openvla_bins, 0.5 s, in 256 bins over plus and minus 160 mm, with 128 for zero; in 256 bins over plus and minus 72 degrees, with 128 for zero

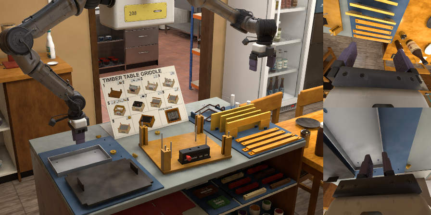R -351 134 1651, 1 92 38, -51 -33 80, 26. L 451 -187 1753, 0 92 38, 86 -19 47, 94. Base. Camera 846, 0 -92 -38

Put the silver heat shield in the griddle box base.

113 135 132 128 128 128 70 128 128 128 128 128 128 255 128 128 128
